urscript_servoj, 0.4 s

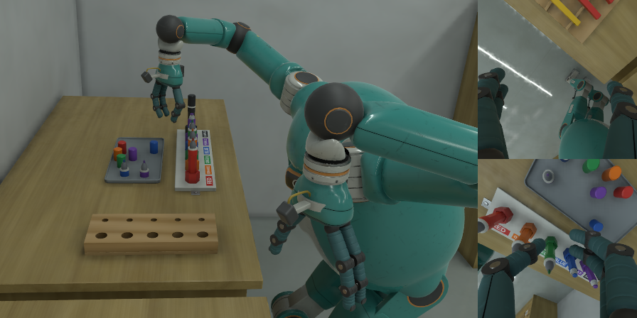R joints 123 93 -71 114 109 -100 104, 451 -301 164, 2 -3 -100, 62 -79 4, 30, tips 0 -24 146, 12 23 147, -12 23 147. L joints 111 147 -62 120 -59 105 -49, 239 498 215, 0 0 -100, 57 -82 0, 126, tips 0 75 145, 12 -74 147, -12 -74 147. Torso joints 345. Base. Camera 434 1098 653, -12 -91 -40, -99 11 5
servoj([2.1513, 1.6237, -1.2347, 1.9961, 1.9062, -1.7448, 1.8068]) # right
rq_move(195) # right
set_thumb([0.000, -0.024, 0.146]) # right
set_index([0.012, 0.023, 0.147]) # right
set_middle([-0.012, 0.023, 0.147]) # right
servoj([1.9305, 2.5617, -1.0790, 2.0879, -1.0236, 1.8343, -0.8585]) # left
rq_move(0) # left
set_thumb([0.000, 0.075, 0.145]) # left
set_index([0.012, -0.074, 0.147]) # left
set_middle([-0.012, -0.074, 0.147]) # left
set_torso([0.345])
set_base([0.000, 0.000, 0.0000])

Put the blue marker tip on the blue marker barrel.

servoj([2.0651, 1.5119, -1.2160, 1.9006, 1.8178, -1.6854, 1.1138]) # right
set_index([0.012, 0.023, 0.146]) # right
servoj([1.9306, 2.5619, -1.0800, 2.0880, -1.0238, 1.8338, -0.8589]) # left
